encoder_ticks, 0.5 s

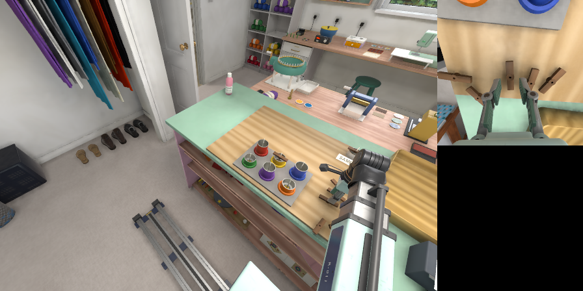R joints -11 97 38 38 0 -97 95, 571 104 66, 0 0 -100, 99 12 0, 36. Torso joints 690. Base. Camera 13 224 724, 49 47 -74, 69 -73 0
1921,3156,38,38,2051,939,3123,36,690,0,0,2048

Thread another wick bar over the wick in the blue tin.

1920,3143,37,37,2049,955,3121,36,690,0,0,2048
